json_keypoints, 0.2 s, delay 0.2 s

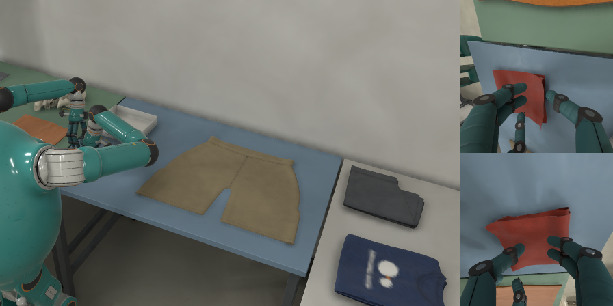R 451 -10 845, -2 26 -96, -100 -1 2, 35, tips 0 -27 146, 12 25 146, -12 25 146. L 515 76 853, -36 -19 -91, 93 1 -37, 30, tips 0 24 145, 12 -23 147, -12 -23 147. Base. Camera -862 -976 2093, 77 22 -60, 34 -94 9
{"right": {"points": [453.5, -41.4, 961.1, 478.0, -9.4, 844.8, 423.2, -9.9, 846.1], "thumb": [0.0, -26.7, 145.6], "index": [11.5, 25.2, 146.2], "middle": [-11.5, 25.1, 146.5]}, "left": {"points": [558.0, 98.3, 962.6, 538.0, 76.2, 843.7, 491.7, 75.8, 862.0], "thumb": [0.0, 24.0, 145.3], "index": [11.5, -23.0, 146.7], "middle": [-11.5, -22.9, 146.8]}, "base": [0.0, 0.0, 0.000]}

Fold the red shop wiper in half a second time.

{"right": {"points": [444.7, -27.8, 953.5, 468.6, -3.2, 835.3, 413.8, -3.5, 836.9], "thumb": [0.0, -27.0, 145.4], "index": [11.5, 25.3, 146.1], "middle": [-11.5, 25.0, 146.4]}, "left": {"points": [567.7, 102.0, 952.4, 542.1, 77.7, 835.1, 496.8, 77.3, 855.5], "thumb": [0.0, 24.3, 145.3], "index": [11.5, -22.6, 146.8], "middle": [-11.5, -22.5, 146.9]}, "base": [0.1, 0.0, 0.000]}
